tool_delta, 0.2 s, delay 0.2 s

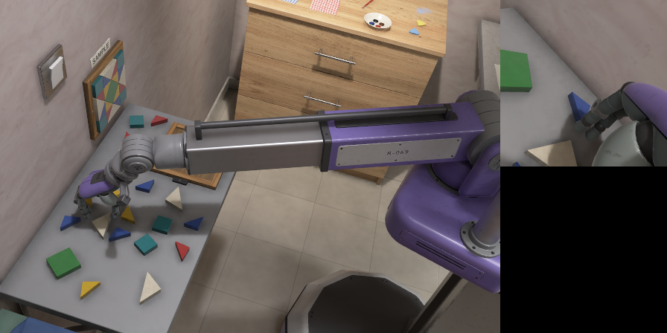R -231 1021 761, 8 100 0, -99 8 10, 45, tips 15 18 122, 24 77 123, 7 78 123, -8 32 78, -18 32 70. Base. Camera 1071, 9 73 68, 99 -12 0

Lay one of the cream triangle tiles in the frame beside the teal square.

R502501501501501499499t500500500i500500500m500500500r500500500l500500500 B500500500
